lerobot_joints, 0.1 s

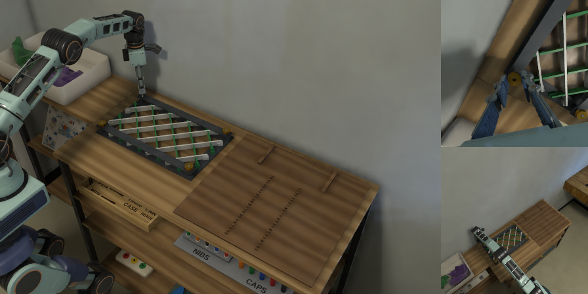R joints -4 64 5 44 -4 72 -129, 707 72 81, 0 0 -100, -68 -73 0, 28. Torso joints 332. Base. Camera -381 -1044 1147, 61 41 -67, 56 -83 0
{"j1.pos": -4.2, "j2.pos": 63.5, "j3.pos": 4.8, "j4.pos": 44.5, "j5.pos": -4.4, "j6.pos": 72.1, "j7.pos": -129.4, "grip.pos": 20, "t1.pos": 331.8, "forward.pos": 0.0, "left.pos": 0.0, "turn_left.pos": 0.0}

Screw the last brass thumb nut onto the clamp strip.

{"j1.pos": -4.3, "j2.pos": 63.6, "j3.pos": 4.8, "j4.pos": 44.8, "j5.pos": -4.5, "j6.pos": 71.8, "j7.pos": -129.3, "grip.pos": 0, "t1.pos": 331.8, "forward.pos": 0.0, "left.pos": 0.0, "turn_left.pos": 0.0}
